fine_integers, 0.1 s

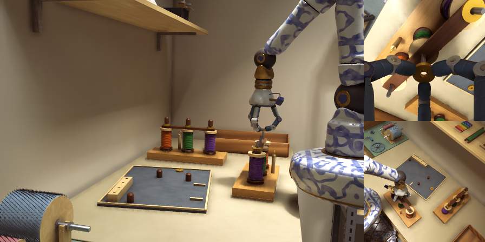R 333 -111 975, 0 0 -100, 98 20 0, 23, tips 0 -21 132, 17 9 131, -16 9 131. Base. Camera 257 1192 1189, 27 -95 -14, -96 -27 2
33341,-11149,97477,19813,24325,20,2344,0,-2101,13172,1696,911,13131,-1641,939,13126,0,0,0

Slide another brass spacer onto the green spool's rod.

33200,-11128,97265,19836,24363,-21,876,0,-1072,12514,231,88,12124,-296,135,12142,1,23,1
